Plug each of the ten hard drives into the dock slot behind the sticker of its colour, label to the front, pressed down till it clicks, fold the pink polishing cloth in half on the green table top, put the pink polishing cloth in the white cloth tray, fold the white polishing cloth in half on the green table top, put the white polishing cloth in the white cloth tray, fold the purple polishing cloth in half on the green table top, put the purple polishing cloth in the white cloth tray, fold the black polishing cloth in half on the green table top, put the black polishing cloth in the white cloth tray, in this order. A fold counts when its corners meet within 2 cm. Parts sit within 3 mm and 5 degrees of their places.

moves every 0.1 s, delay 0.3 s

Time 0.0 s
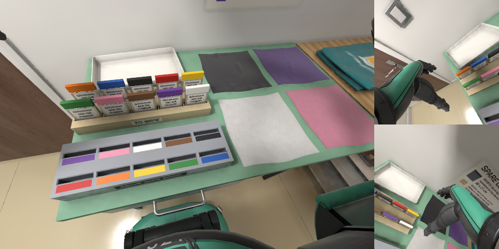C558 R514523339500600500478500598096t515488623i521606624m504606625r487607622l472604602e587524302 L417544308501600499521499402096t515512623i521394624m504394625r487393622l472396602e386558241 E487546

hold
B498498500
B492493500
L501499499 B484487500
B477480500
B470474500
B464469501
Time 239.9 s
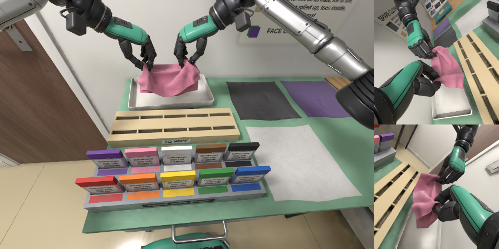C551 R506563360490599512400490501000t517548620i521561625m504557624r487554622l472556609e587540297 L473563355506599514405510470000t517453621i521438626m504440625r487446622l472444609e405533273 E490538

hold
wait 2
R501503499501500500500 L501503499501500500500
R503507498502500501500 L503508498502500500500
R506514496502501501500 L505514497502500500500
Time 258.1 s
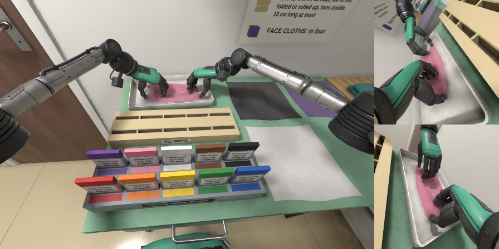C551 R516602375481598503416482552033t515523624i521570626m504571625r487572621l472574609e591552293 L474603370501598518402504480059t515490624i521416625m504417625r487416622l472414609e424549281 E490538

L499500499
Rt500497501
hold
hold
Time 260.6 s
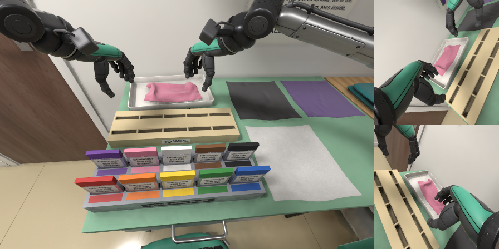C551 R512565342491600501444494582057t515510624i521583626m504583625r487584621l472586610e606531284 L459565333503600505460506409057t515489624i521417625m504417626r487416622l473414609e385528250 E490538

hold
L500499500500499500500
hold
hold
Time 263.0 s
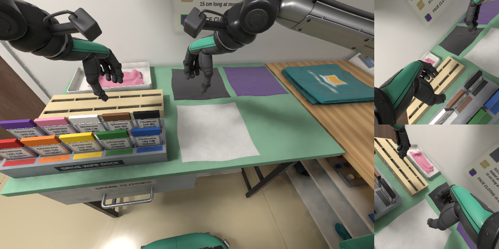C551 R512563337495600499451498587057t515510624i521583626m504583625r487584621l472586610e602529287 L457563329505600501481502402057t515489624i521417625m504417626r487416622l473414609e381526250 E490538

B472458494
B474461494
B476465494
B479469495
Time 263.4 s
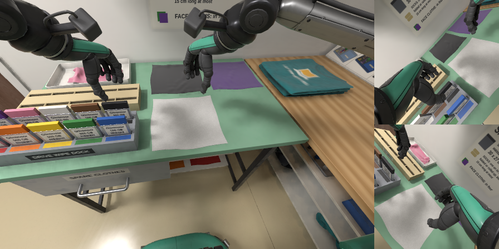C551 R512563337494600499452498587057t515510624i521583626m504583625r487584621l472586610e602529287 L457563329505600501481502402057t515489624i521417625m504417626r487416622l473414609e382526250 E490538

B483474496
B486478497
B490484497
B493489498
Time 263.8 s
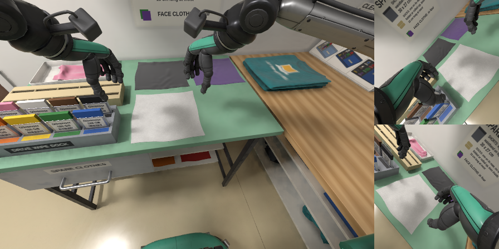C551 R511563337494600499452498587057t515510624i521583626m504583625r487584621l472586610e604529286 L457563329505600501481502402057t515489624i521417625m504417626r487416622l473414609e384526250 E490538

hold
R498500500500500500500
hold
hold
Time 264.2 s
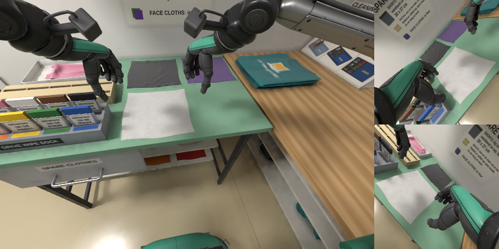C551 R512563337494600499452498587057t515510624i521583626m504583625r487584621l472586610e604529286 L457563329505600501481502402057t515489624i521417625m504417626r487416622l473414609e384526249 E490538

hold
hold
hold
hold
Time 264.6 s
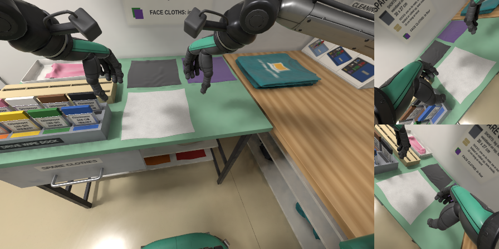C551 R512563337494600499452498587057t515510624i521583626m504583625r487584621l472586610e605529285 L457563329505600501481502402057t515489624i521417625m504417626r487416622l473414609e384526249 E490538

R499504500500501500500 L500504500500499500500
R498509500 L501509500
R496517499500502500500 L502517500500499500500
R495523499500502500500 L502523500500498500500
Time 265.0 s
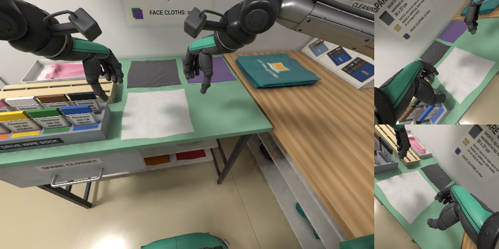C551 R511564337494600499452498588057t515510624i521583626m504583625r487584621l472586610e605530285 L457564329505600501482502402057t515489624i521417625m504417626r487416622l473414609e384526249 E490538

R493531499500502500500 L503532500
R492537499500502500500 L503537500500498500500
R491540499500502500500 L503540500
R492540500e494512504 L503540500500499500500e501512503
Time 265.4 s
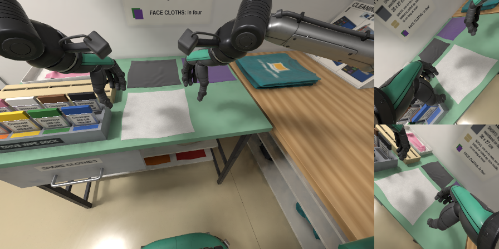C551 R509573337494600499454498589057t515510624i521583626m504583625r487584621l472586610e604533287 L458573329505600501483502401057t515489624i521417625m504417626r487416622l473414609e384530250 E490538

R494540500500502500500 L502541500500499500500e501511502
R496539500 L500540499500498500500e501512502
R497535499500502501500 L498535499500498500500
R499530499500502500500 L497529499500498500500
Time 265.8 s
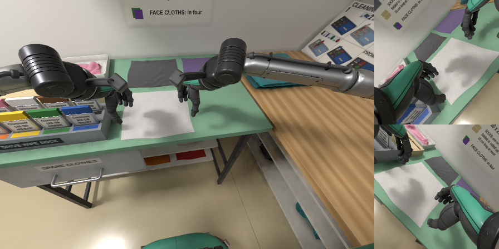C551 R506589337495600499456498590057t515510624i521583626m504583625r487584621l472586610e601539288 L459589329505600501485502401057t515489624i521417625m504417626r487416622l473414609e385535251 E490538

R500519500501502500500 L498519500501498500500
R501513500501502500500 L499513499
R501508500 L500508499500499500500
R500506499 L500505500
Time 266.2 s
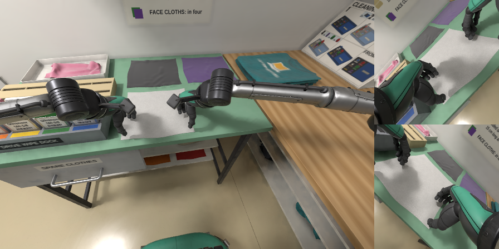C551 R506602337494600499459498591057t515510624i521583626m504583625r487584621l472586610e600544289 L458601329505600501488502401057t515489624i521417625m504417626r487416622l473414609e385540251 E490538

hold
hold
hold
Rt501502500i500499500m500498500r500498500l500499500 Lt501497500i500502500m500501500r500505500l500505500
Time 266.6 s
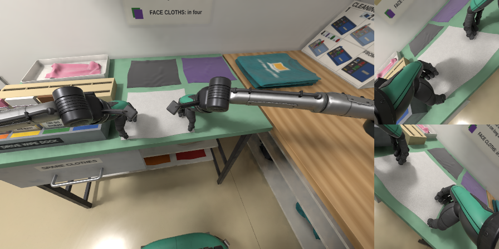C551 R506604337494600500460498592057t514510624i521583626m504583625r487584621l472586610e600545289 L458604329505600501489502401058t515490624i521417625m504417626r487416622l473414609e385541252 E490538

R500501501t501504500i500497500m500497500r500497500 Lt501492500i500504500m500502500r500506500l500507500
Rt501505500i500499500m500499500r500494500l500494500 L500501501501500500500t501498500i500501500m500501500r500503500l500503500
Rt501512499i500496499m500498499 Lt501492500i500503500m500502500r500503500l500503500
R499501502t501520498i500492499m500496499l500496499 L500501502t500498500m500503500r501500500l500499500
Rt502528495i500488499m500493499r500498500l500498499 Lt501495500m500501500r500503500l500503500
Ri500489499m500493499r500496500l500496500 L499501502t501485498i500506499m500504499r500503500l500503500
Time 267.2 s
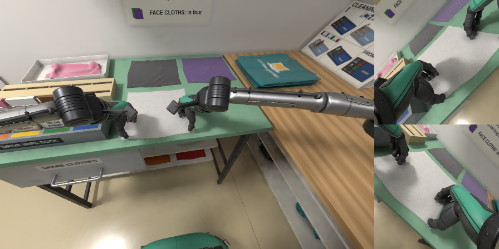C551 R506604337494600500460498592054t515511624i521581625m504581625r487579621l472581610e600545289 L458604329505600502489502401055t515489624i521420625m504418626r487421622l473420609e385541252 E490538

R499500501t499489502i500502501m500499501r500498500l500499500 L499501502t501499500i500503500m500505500r500502500l500502500
Rt498482504m500501501 L500501502t501493500i500503500m500503500r500504500l500503500
R500499501t499486503i500504501m500500501r500499500l500499500 Lt500499500m500501500r500502500l500501500
R500500501t500493501 L500501501t500497500m500501500r500503500l500503500
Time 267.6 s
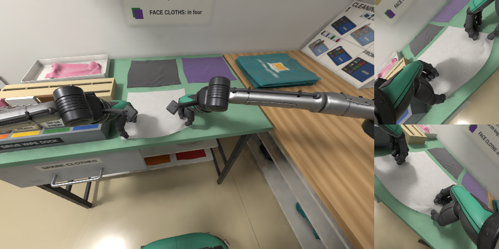C551 R505604337494600500460498592018t517538620i521568624m504574624r487575621l472577609e599545289 L458604329505600502489502401045t515483624i521425625m504422625r487424622l473423609e385541252 E490538

Rt500497501i500498500m500498500r500498500l500497500 L500501501501500500500t501489499i500504500m500503500r500503500l500504500
R500501501501500501500t500502500i500498500m500499500r500494500l500494500 L500501502t500495500i500502500m500504500r500501500l500501500
R500501501t500507499i500496499m500499500 Lt500499500i500500501m500502500r500502500l500502500
R500501501t501513497i500493498m500497499 Lt500491499i500504500m500502500r500504500l500504500
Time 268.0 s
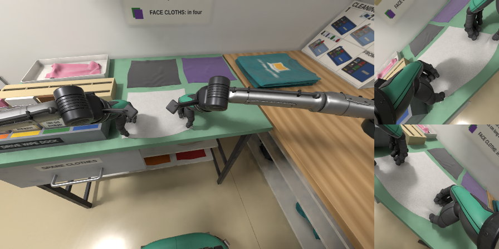C551 R505604338494600500460498592036t515523624i521573626m504574625r487574621l472576609e599545289 L458604330505600502489502401044t515484624i521426625m504425625r487428622l473425609e386541252 E490538

Rt499500500i500498500m500498500r500499500l501500500 L500501502t501480496i500510498m500505499
R499500501t499497501i500502501m500500501r500498500l500498500 Lt503469492i500515496m500508498r500503500
R499500501t500503500i500498500m500498500 Lt503473491i500514496m500509497r500503500l500503500
Rt501516496i500491498m500495499r500498500l500497500 L501500500501500500500t501486495m500507498r500505500l500505500
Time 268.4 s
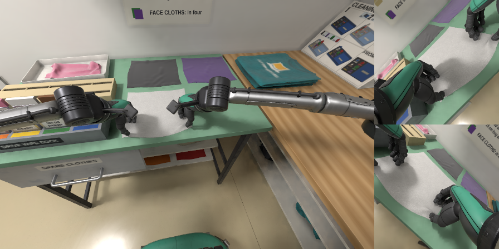C551 R505604338494600501460497592024t516531623i521567624m504571625r487568621l472571609e599545289 L458604330505600502489503401036t515480624i521430625m504428625r487431622l473429609e386541252 E490538

Rt503525491i500486496m500492497r500498500 Lt498517507i500492503m500498502r500501500l500502500
R500500500501500500500t502522492i500488497m500492498r500497500l500497500 L500499500501500500500t498517507i500493503r500503500l500503500
Rt501512495i500492498m500494499r500496500l500496500 Lt499509504i500497502m500498502r500501500l500501500
Rt500506499r500496500l500496500 L500499500501500499500t499504502i500498501
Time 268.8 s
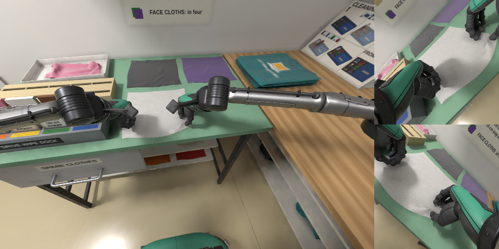C551 R505604338494600501460497591005t517543620i521560623m504566624r487566621l472568609e599545289 L458604330505600503489504401001t517456619i521442623m504437623r488436622l473434609e386541252 E490538

R500500500501500501500t498484507i500505502m500503502r500499500l500498500 L500500499t500496500i500501500r500502500l500502500
Ri500506502r500498500l500498500 L500500499501500500500t501488497i500505499m500503499r500503500l500503500
Rt499493503i500502501m500501501r500497500l500497500 Lt502484494i500508497m500505498r500503500l500503500
R501500499t499495502i500501501m500499501r500498500l500498500 Lt499503501i500500501m500501500
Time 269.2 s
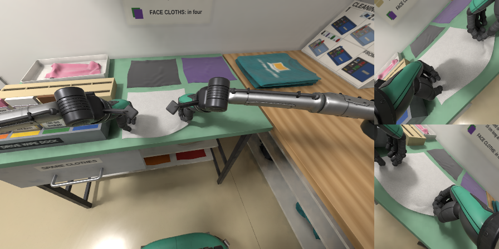C551 R505604338493600502460495591000t516547620i521559623m504561623r487562621l472564609e599545289 L458604330506600504489505401015t515466624i521436625m504435625r488438622l473436609e386541252 E490538

R501500499501500500500t499498502i500497501m500496501r500496500l500497500 L500500500501500500500t499507503i500500501m500503501r500503500l500503500
Ri500497501m500496501
Rt499501501i500495500m500495500r500495500l500495500 Lt500500501i500504500m500504500r500505500l500505500
Rt499503501i500493500m500494500r500495500l500495500 Lt500498501i500504500m500505500r500505500l500506500
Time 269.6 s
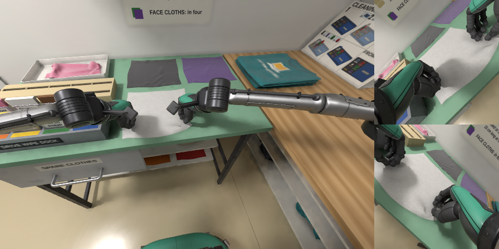C551 R505604338493600503460495591008t516539623i521562625m504563625r487560621l472561609e600546289 L458604330506600505489506401005t516459622i521440625m504438624r488441622l473439609e385542252 E490538

R500501500501500500500t499503500i500494499m500494499r500495500l500495500 L500500500501500500500i500504500m500505500r500505500l500506500
Rt499505500i500493500m500494500r500495500l501495500 Lt500497500i500504500m500505500r500506500l500506500
Rt500505500i500494500m500495500r500495500l501495500 Lt500495500i500504500m500505500r500506500l500505500
Rt500505500i500493499m500495500r500496500l500495500 Lt500495500i500504500m500505500
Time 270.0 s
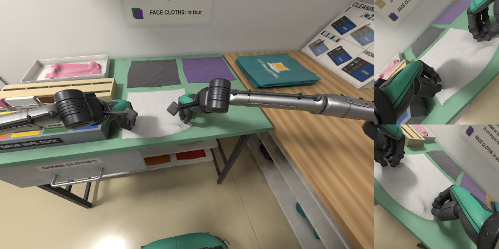C551 R505604338493600504460494591000t516541625i521556626m504556626r487554622l472556609e600546289 L458604330506600506489506401002t515461624i521444625m504443625r487446622l472445610e385542252 E490538

Rt500505499i500496499m500499500r500497500l500497500 Lt500494500i500505500m500505500
Rt501517494i499488496m500495498 Lt500494499i500506499m500505500
Rt503529488i497482493m501492496 Lt500492497i500504498m500502499
Rt504535483i497479490m501490495 Lt502478492i498512495m501506497
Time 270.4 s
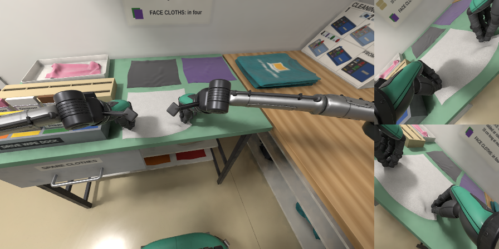C551 R505603338492600505460493591000t515542626i522552626m504550626r487548622l472549609e600546289 L458604331506600507489507401000t515459625i521447626m504449625r487453622l472451610e385542252 E490538

Rt504534483 Lt503467486i498517493m501509496
Lt505463483i498518491m501510495
Lt505464483
Ri497479490
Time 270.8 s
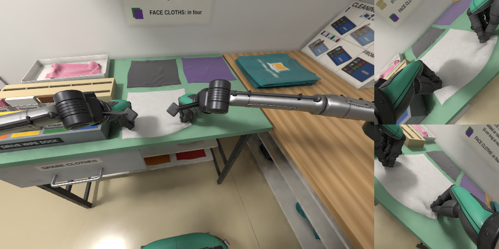C551 R505604338493600504460493591000t514547624i522551626m504548625r487547622l472549609e600546289 L458604330506600507489507401000t514457625i520451625m504453625r487453622l472451610e385542251 E490538

hold
Li497520491
hold
R500498500 L500498500
R500494500i496482492 L500494500i497519491
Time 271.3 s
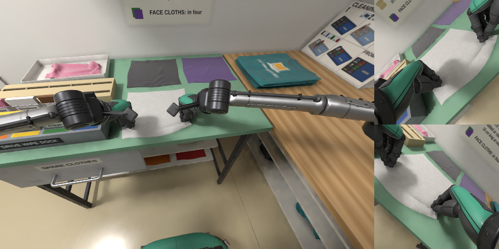C551 R505604338493600504460493591000t514548624i523551626m504548625r487547622l472549609e600546289 L458604330506600507489507401000t515454625i522448626m505453625r487453622l472451610e385542251 E490538

R500491500t504524489i496484493m500494497r500502500l500502500 L500491500t503474488i497515494m500506496r500498500l500498500
R500490500t502511495i497490496m500497498l499503500 L500489500t502487494i498509496m500503498l499496500
R501492499499500500500t501495500i497500499m500504500r500506500l500505500 L501492499499500500500t501503499i500501498m499496499r500494500l500495500
R502496498497500499500t501485501i498509501m500509500r500512500l500510500 L502497498498500500500t500512499i500492500m499489500r500488500l500489500
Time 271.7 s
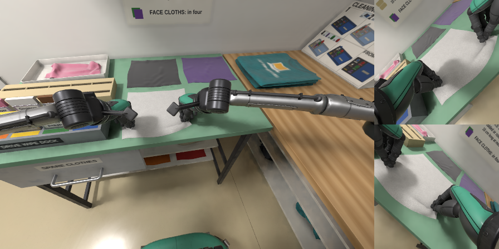C551 R505602338493600504460493591000t514548624i523551626m504548625r487547622l472549609e600545288 L458602330506600507489507401000t514453625i521448626m505452626r487453622l472451610e385541251 E490538

R501499499497500499500t502484500i499514500m500513500r500518501l500514500e499494502 L502500498498500500500t500515499i501490499m499485501r500482501l500485500
Rt503481501i500519501m500516501r500518500l500516500 Lt500520500i501483501m500485501r500482500l499485500
R500499500t501481500i499519499m500516500r500517500l500516500 Lt500519500i500481500m500486500r500483500l501487500
Rt500481500i500517499m500517500r500516499l499516500 Lt500518500i500481500m500485499r500490500l501487500
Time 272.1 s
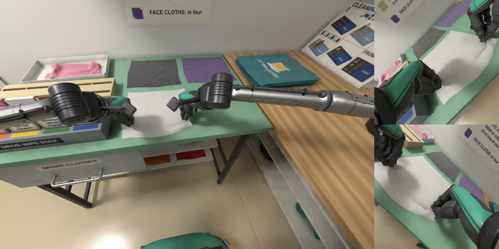C551 R505600338493600502460496591004t514537624i521555627m504557625r487560622l472560609e600543289 L459600330506600505489505401007t514464624i521442625m503441626r487440622l472439610e385540251 E490538

Rt500485500i500515500m500514500l501513500 Lt501513500i499487499m500486499r500489500l500485500
Ri500510500m500510500r500507500 Lm500490500r500492499
Rl501505500 Ll500495499
Lr500498500
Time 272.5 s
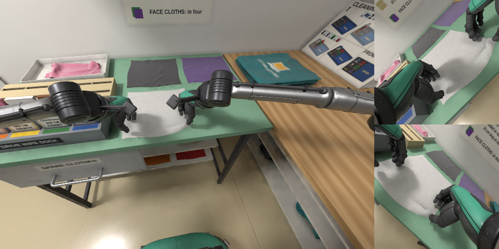C551 R505600338493600501460496591044t515516625i521575626m504576625r487579622l471579610e600543289 L459600330506600504489505401047t514485624i522421626m503425625r487424622l473423610e385540251 E490538

hold
R501500500
hold
hold
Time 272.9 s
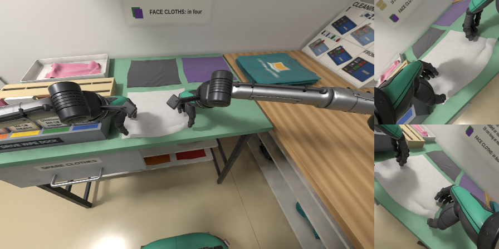C551 R505600338493600501460496591058t515510625i521583626m504583625r487583622l473586610e600543289 L459600330506600504489505401057t515490624i521417625m503418625r487416622l473415609e385540251 E490538

R500500499
hold
R500500501t500505500i500497500m500496500r500496500l500498500 L500501499
R498501504t500506500i500496500m500495500r500495500l500496500 L500504499
R497503505i500496500m500495500r500495500 L500507499e501499501
R498505504501500500500t500504500i500495500m500495500r500495500l500497500 L500508500
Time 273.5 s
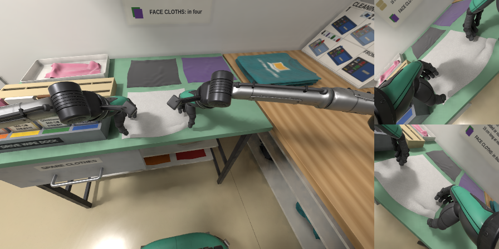C551 R506600338493600501460496592053t515513625i521581626m504581625r487581622l473584610e600543289 L459600329506600504489505401057t515490624i521417625m503418625r487416622l473415609e385540251 E490538

R499506501t500504499i500497499m500499499l500496500 L500507500
R500507500t500499500m500499500r500499500l500499500 L500505499
R500506500t500502500i500498500m500499500r500499500l500498500 L500503500
R500505500t500508499i500495500m500497500 Lt500499500
